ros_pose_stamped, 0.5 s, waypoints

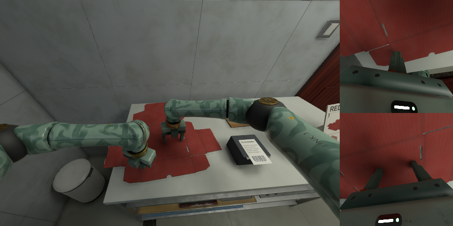R 531 -50 815, -1 0 -100, 8 -100 0, 79. L 398 87 840, 2 1 -100, -45 -89 -2, 0. Base. Head -4 41. Camera 175 -7 1316, 75 -6 -66, -8 -100 0
right_pose: {position: {x: 0.5309, y: -0.0499, z: 0.8149}, orientation: {x: 0.999, y: 0.038, z: -0.007, w: 0.000}}
right_gripper: {position: 0.0794}
left_pose: {position: {x: 0.3977, y: 0.0868, z: 0.8395}, orientation: {x: -0.973, y: 0.231, z: -0.006, w: 0.009}}
left_gripper: {position: 0.0000}
base: {forward: 0.0000, left: 0.0000, turn_left: 0.000}
head: {pan: -0.077, tilt: 0.719}

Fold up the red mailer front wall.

right_pose: {position: {x: 0.5309, y: -0.0499, z: 0.8071}, orientation: {x: 0.999, y: 0.037, z: -0.009, w: 0.000}}
right_gripper: {position: 0.0792}
left_pose: {position: {x: 0.3318, y: 0.0398, z: 0.8135}, orientation: {x: -0.966, y: 0.258, z: -0.001, w: 0.010}}
base: {forward: -0.0001, left: -0.0003, turn_left: 0.001}
head: {pan: -0.080, tilt: 0.718}
